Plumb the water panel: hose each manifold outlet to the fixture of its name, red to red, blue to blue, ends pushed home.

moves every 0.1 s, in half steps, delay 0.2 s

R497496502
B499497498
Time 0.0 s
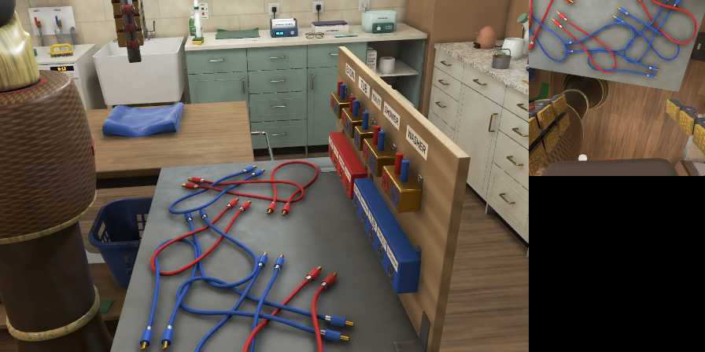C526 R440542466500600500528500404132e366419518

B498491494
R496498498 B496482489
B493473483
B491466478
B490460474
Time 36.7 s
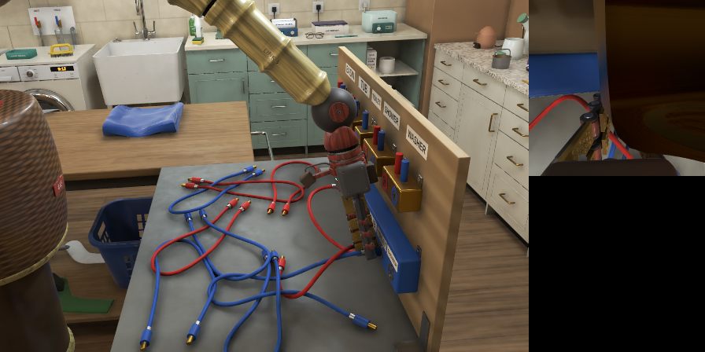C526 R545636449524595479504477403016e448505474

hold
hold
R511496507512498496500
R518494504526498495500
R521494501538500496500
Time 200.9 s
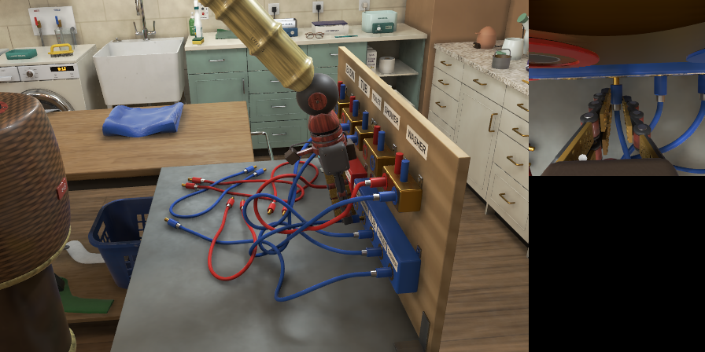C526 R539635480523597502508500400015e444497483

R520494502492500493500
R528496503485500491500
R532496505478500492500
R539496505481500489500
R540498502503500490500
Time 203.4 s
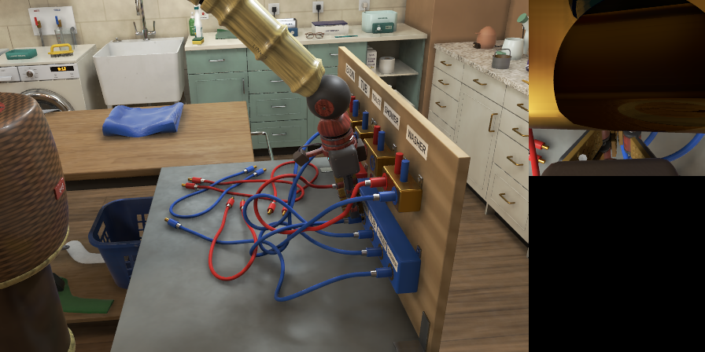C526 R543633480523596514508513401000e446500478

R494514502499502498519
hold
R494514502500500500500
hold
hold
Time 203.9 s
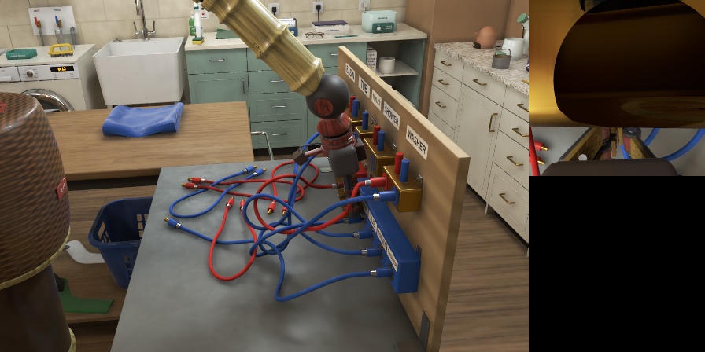C526 R543633480524596514508512401000e445500478

hold
hold
hold
hold
hold
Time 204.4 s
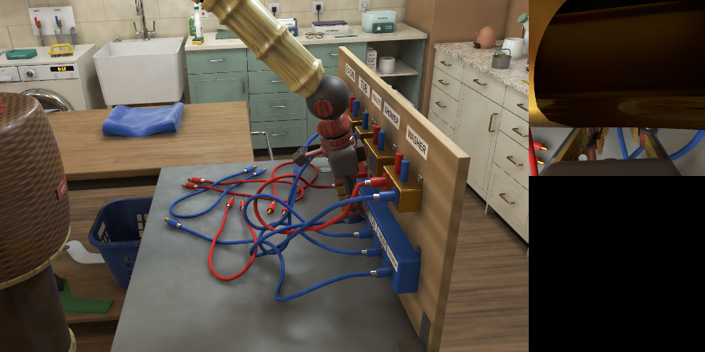C526 R543633480524596514508513401021e445500478

R494500502
R494490502
R491482502497500500503
R486478501492500499500
R478486502486500498500
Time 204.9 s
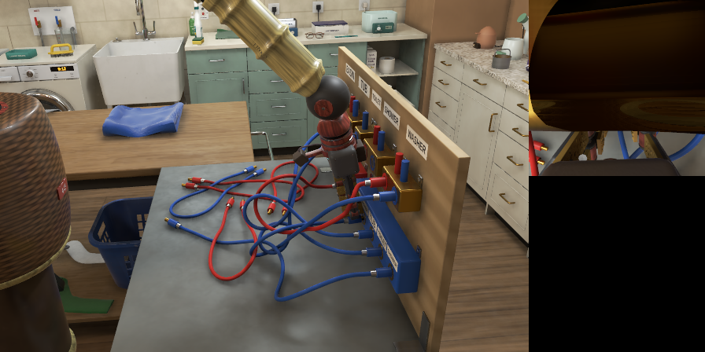C526 R543633480523596514508512401022e445497478

R474500503482500499500
R483514501484502500500
R496520501
R503522500497500500500
R502518499
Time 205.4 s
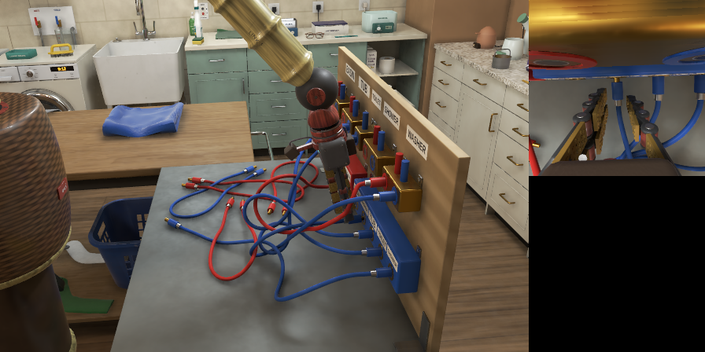C526 R539633480524597502507501400028e444495482

R499508498
hold
hold
hold
R497496500500500500472
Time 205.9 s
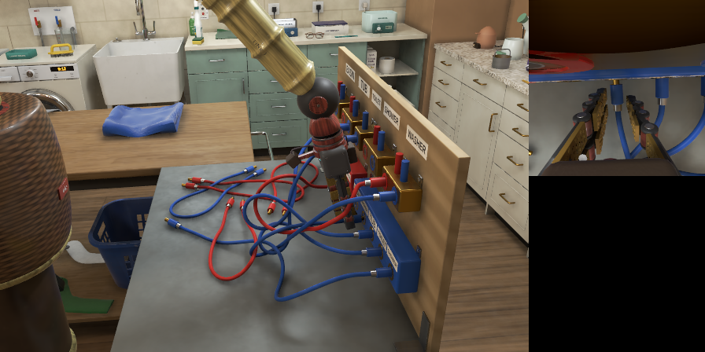C526 R539637480524597502507500400028e444497483

hold
hold
hold
hold
hold
hold
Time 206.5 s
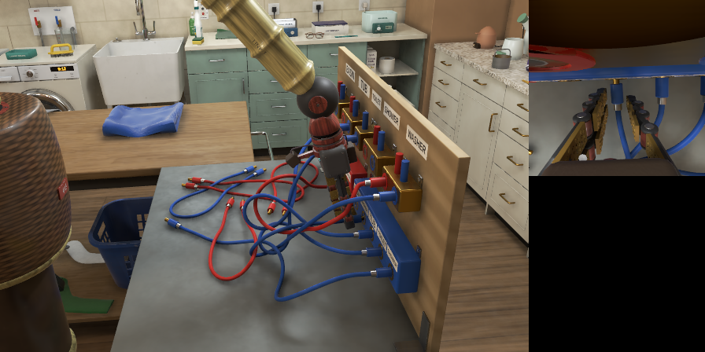C526 R539637480524597502507500400024e444497483

hold
hold
hold
hold
hold
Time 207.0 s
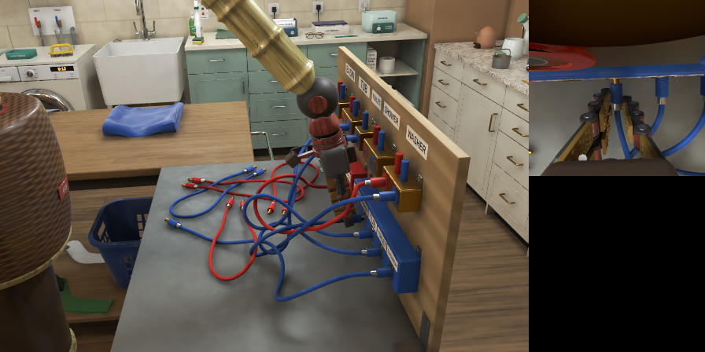C526 R539637480524597502507500400016e444497483

hold
hold
R504496502496500501500
R511494501488500501500
R520494502484500502500
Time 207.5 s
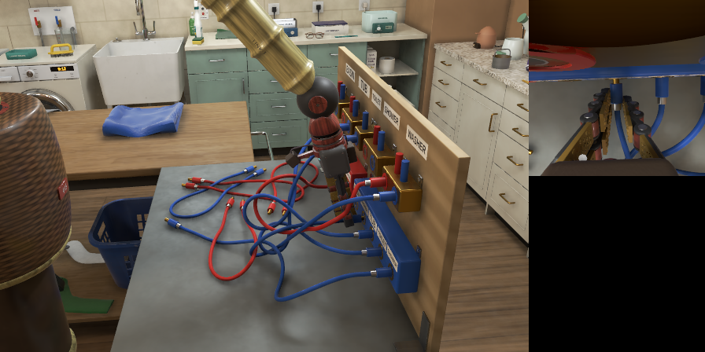C526 R539637480524597502507500400016e445497483

R528494503483500501500
R531494504493500501500
R533494500506500498500
R530494497525498496500
R529494495538498496500
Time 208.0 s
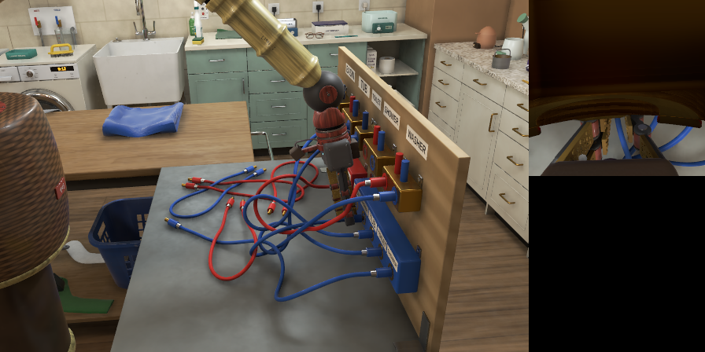C526 R540636481518598492507490401016e447503486

R529494495539500495500
R529494498528502493500
R528494501500504490500
R527494505473504491500
R526492507459502489500
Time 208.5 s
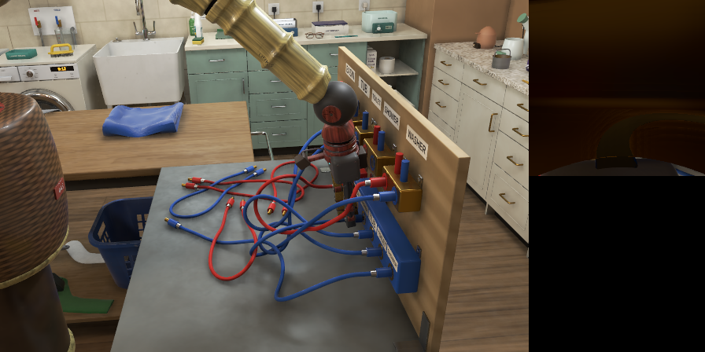C526 R541637480516597519509518402016e447506477

R526492507459500489500
R522492506471498489500
R517492502488496491500
R509492498498498494500
R500492497499498498500
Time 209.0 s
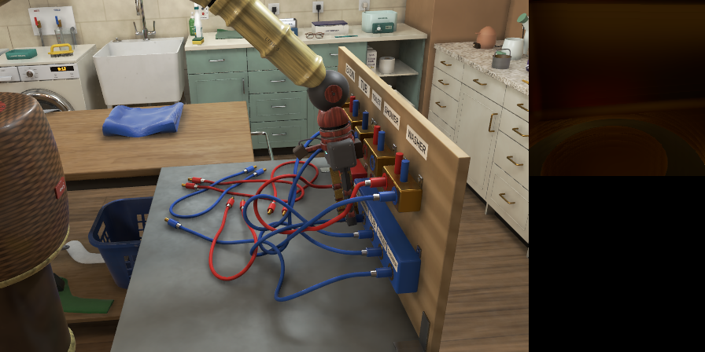C526 R541637481518598487507486401016e447503489

R499492498
hold
hold
R507494499509500495500
R516492498521500494500
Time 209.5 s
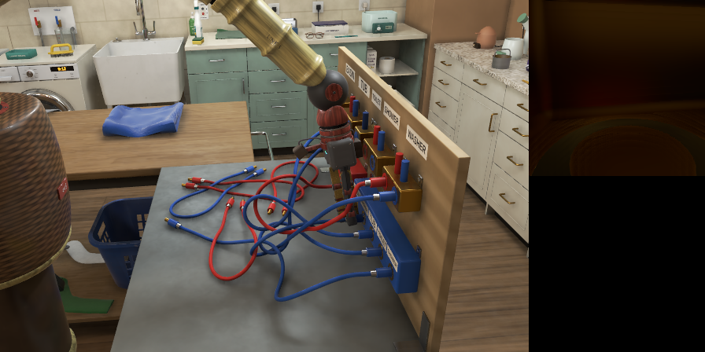C526 R541637481518598487508486401016e446501489

R522492498531500494500
R525492496533502494500
R528494496535502496500
R529492498530502497500
R526492500502504493500
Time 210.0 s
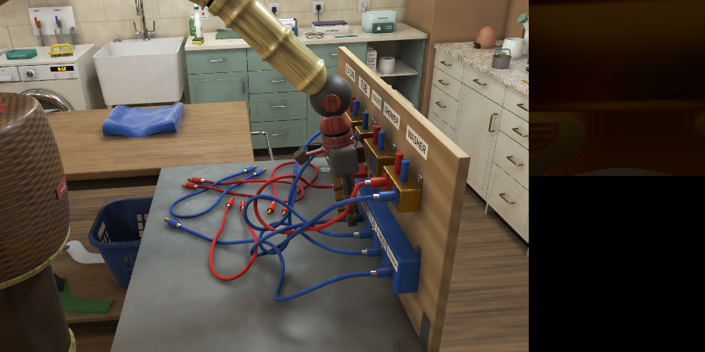C526 R541637480518598510509509401016e447505478

R525494503473504491500
R523492507456502489500
R523492507459500489500
R522492506471500489500
R518492504484498492500
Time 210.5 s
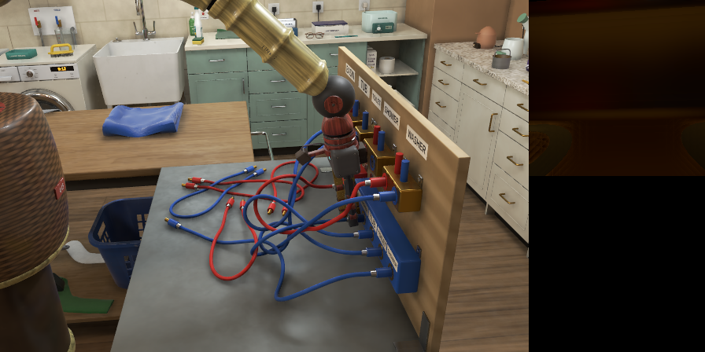C526 R542637481518598497507495400016e447504486

R509492498493498495500
R499492498499498498500
R498492497
hold
R497492500
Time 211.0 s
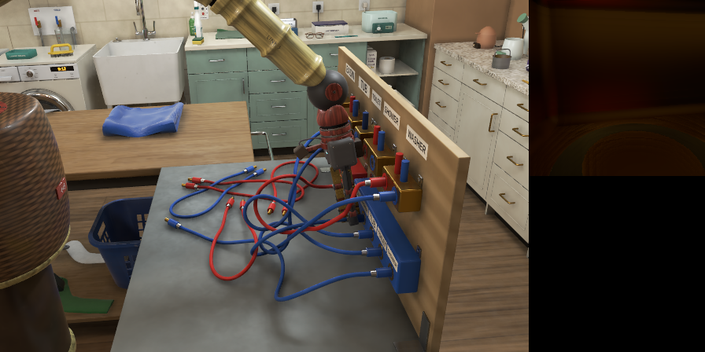C526 R542637481519597486508485402016e447502489

hold
R497492500499500498515
hold
hold
hold
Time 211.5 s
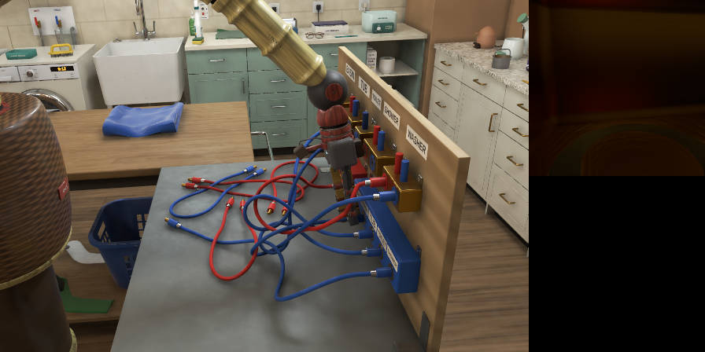C526 R542637481519597486508484402016e446501489

hold
hold
hold
hold
hold
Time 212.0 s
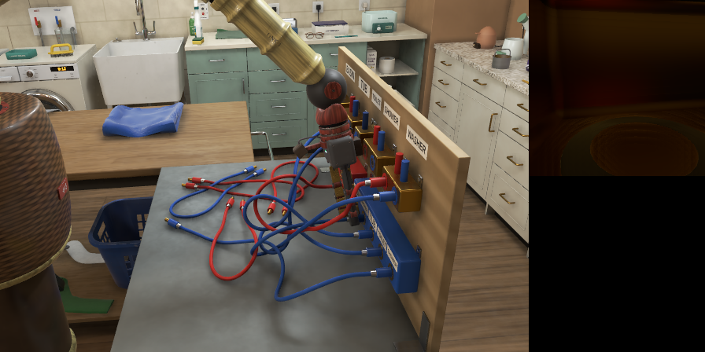C526 R542636481520597486508484402031e446501490

R497488500
R496474501
R496456501503500500500
R493440501
R493422501503500500500
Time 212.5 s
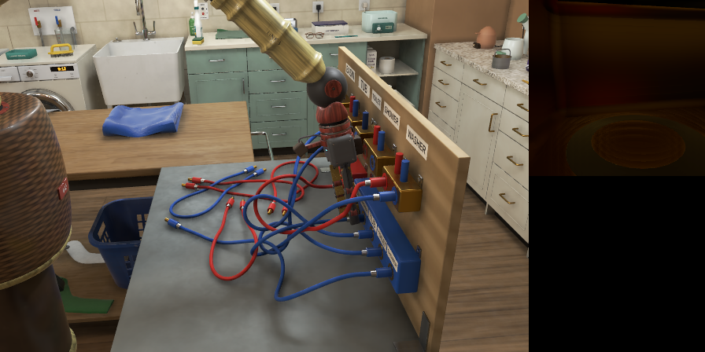C526 R542633482520597486508484402031e445497489

R492410503503500500500
R492402503503500500500
R491402505
R491402507504502502500
R489406511504508502500
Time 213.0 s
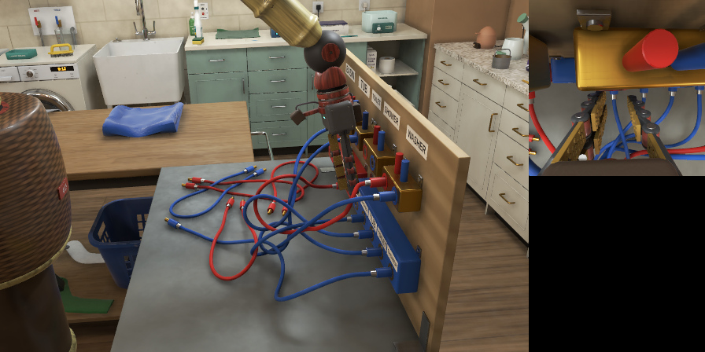C526 R540612482520597488508487401031e439480489

R482416522503522500500
R476428537503536500500
R466446554504552499500
R462460568505566496500
R457478575503576498500
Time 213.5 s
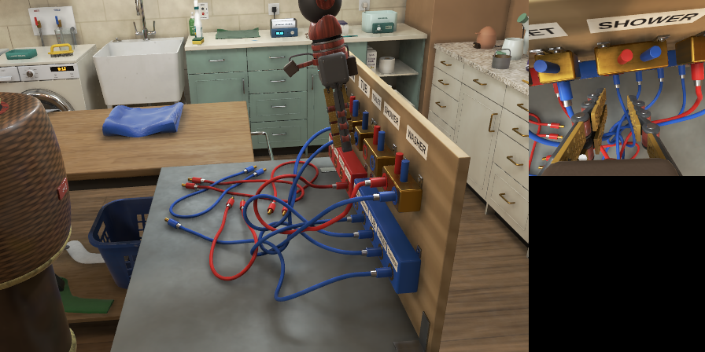C526 R536591489518598488489490401031e432467493

R455488579502582496500
R454494581502584496500
R454496581503584495500
R453496580502584493500
R454500577501584494500
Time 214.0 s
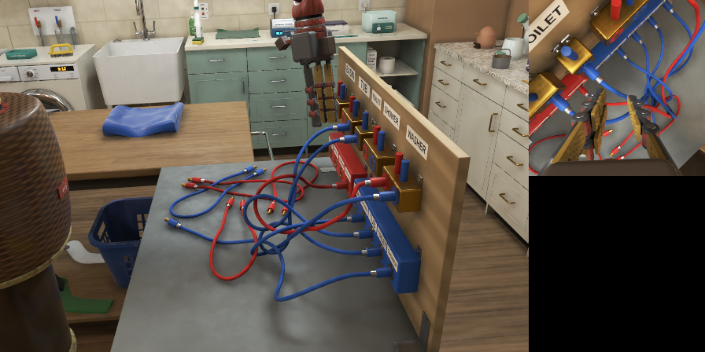C526 R525587510510597480427494432031e428465506

R456508573499578496500
R459522565499572496500
R466540554499560496500
R472560545500550497500
R477576536500540497500
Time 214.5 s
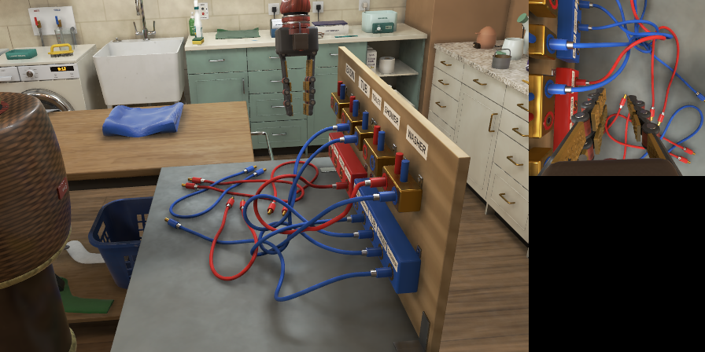C526 R515590529499597476400498495031e428470518

R481584528500532497500
R483578521500524500500
R487564515500518500500
R490544510500512497500
R491528505500508497500
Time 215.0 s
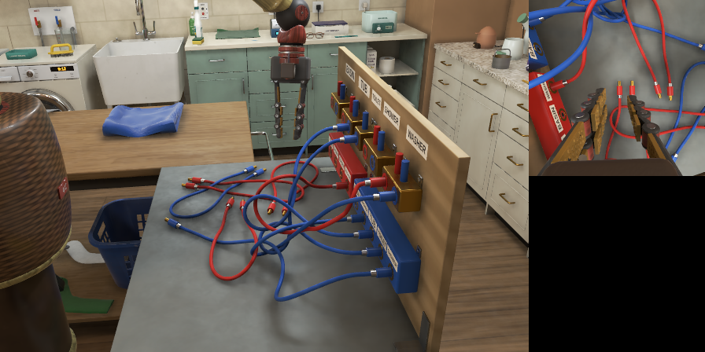C526 R510611538492597476403499526031e433484524

R496510501502504499500
hold
Re511508504
hold
hold
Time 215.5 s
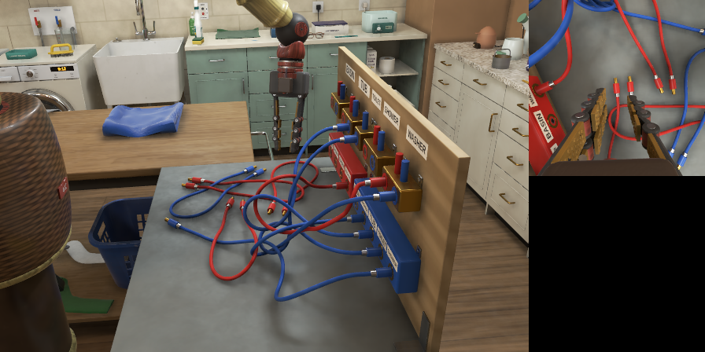C526 R509617539492597477405500531031e434486524

R496508498
R497522500
R497546502502498499500
R498564504503496498500
R495584504504494499500
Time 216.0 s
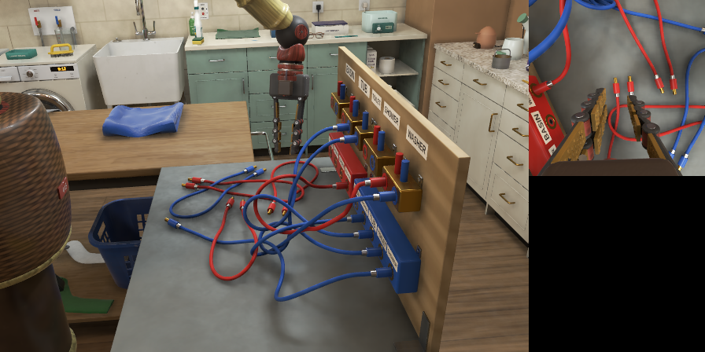C526 R509620540492597477405500531031e436490525

R497594505504494499500
R496596501503494498500
R496590498
R495576494
R494564492502498499500
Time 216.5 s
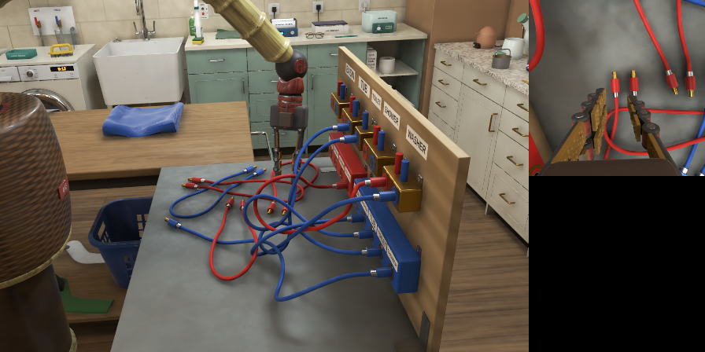C526 R509644541494598479403499526031e439507527

R495544491
R495530491
R498514494
R496508495
hold
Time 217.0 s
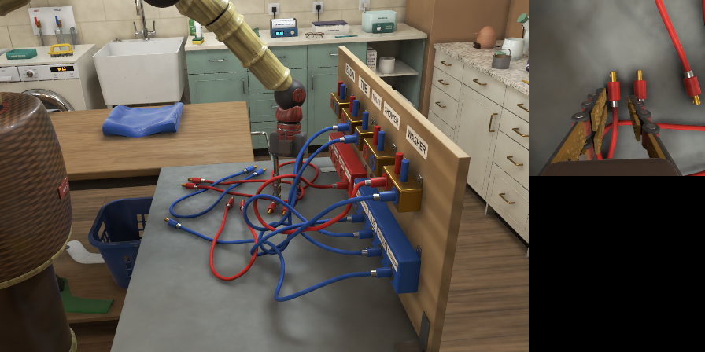C526 R508658540494598479403500525031e441517527

R498498497
hold
hold
hold
hold
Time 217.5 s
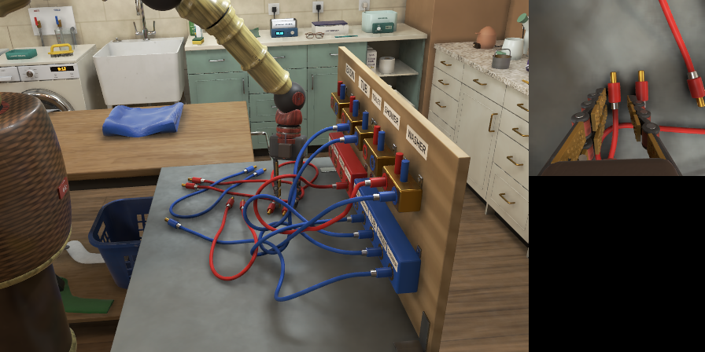C526 R508659540494598479403500525031e441517527

hold
R498494497
hold
hold
hold
R499496496
R502496496500500500469
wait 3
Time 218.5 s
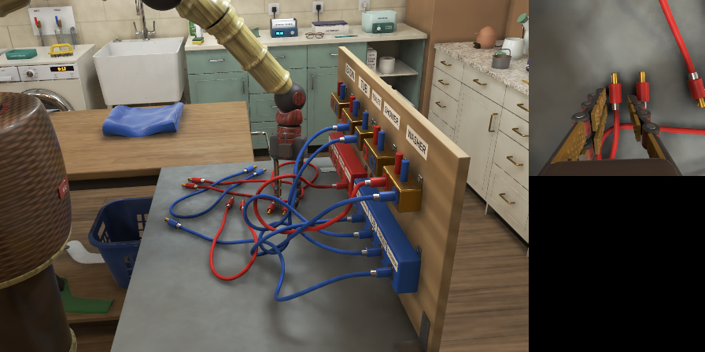C526 R509659539494598479403500525031e441518526

hold
hold
hold
hold
hold
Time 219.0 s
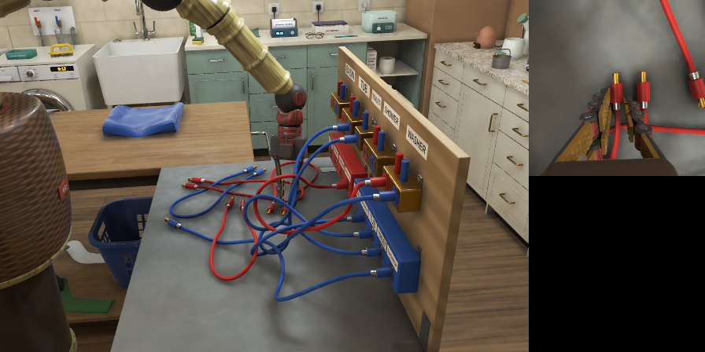C526 R509659539494598479403500525017e441517526

hold
hold
hold
R499488498
R498478501
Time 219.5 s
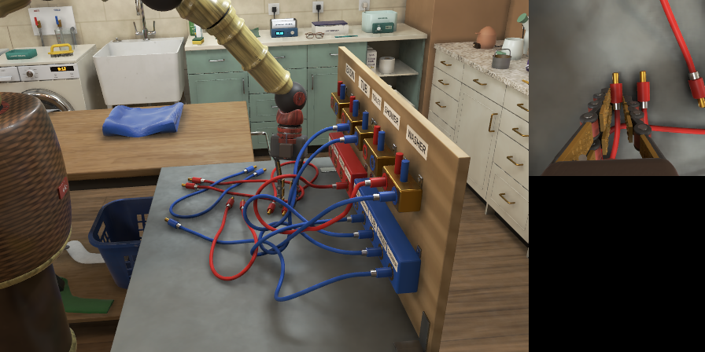C526 R509659539494598479403500525016e441517526

R500466503500494500500
R499458506501488502500
R502452506501474502500
R502454503501458504500
R503462498498442507500
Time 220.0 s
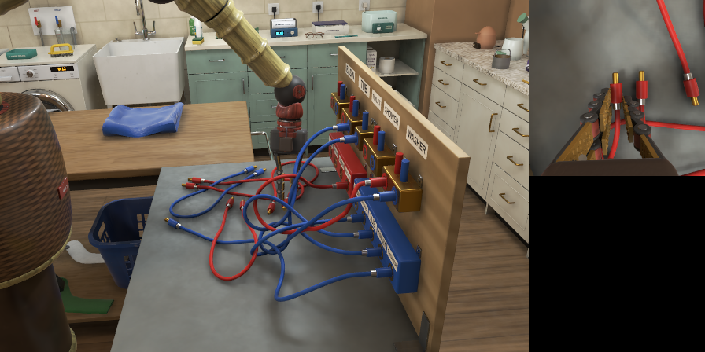C526 R509652541495598479402499519016e440510527

R503468498499430508500
R502474496497422510500
R503472495496420508500
R503474495495418507500
R505474496495418507500
